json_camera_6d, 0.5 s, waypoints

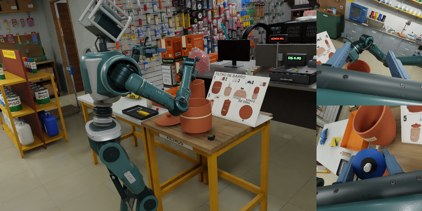R 187 -174 1622, 7 28 96, 89 42 -19, 57. L 6 -335 1564, 70 17 -69, -71 23 -67, 80. Base. Camera 643, -11 -94 -31
{"right": {"position": [0.187, -0.174, 1.622], "rotation": [0.452, -0.863, 0.225, 0.890, 0.416, -0.188], "gripper": 0.057}, "left": {"position": [0.006, -0.335, 1.564], "rotation": [-0.044, -0.958, -0.284, -0.710, 0.230, -0.666], "gripper": 0.080}, "base": [0.000, 0.000, 0.000]}

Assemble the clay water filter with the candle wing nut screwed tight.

{"right": {"position": [0.138, -0.186, 1.557], "rotation": [0.610, -0.777, -0.157, 0.790, 0.578, 0.206], "gripper": 0.047}, "left": {"position": [0.046, -0.243, 1.614], "rotation": [-0.088, -0.949, -0.303, -0.880, 0.217, -0.423], "gripper": 0.080}, "base": [0.000, 0.000, 0.000]}
